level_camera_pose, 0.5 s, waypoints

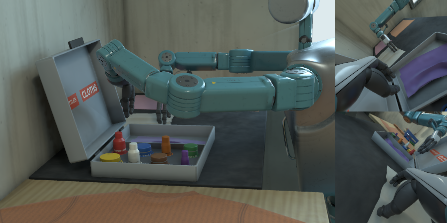R -25 525 1902, 0 100 0, -25 -1 -97, 74, tips 15 1 124, 21 90 125, 4 92 125. L -138 417 1596, 0 100 0, -12 0 -99, 22, tips 15 -28 124, 21 -65 125, 4 -66 125. Base. Camera 540, -1 25 97, 100 3 0
R494631725500600500475499403074t500500500i500500500m500500500 L466604649500600500488500401022t500500500i500500500m500500500 B500500500

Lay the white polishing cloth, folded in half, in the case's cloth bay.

R494632725500600500475500403085t500497500i500505500m500511500 L466604649500600500488500401023m500501500
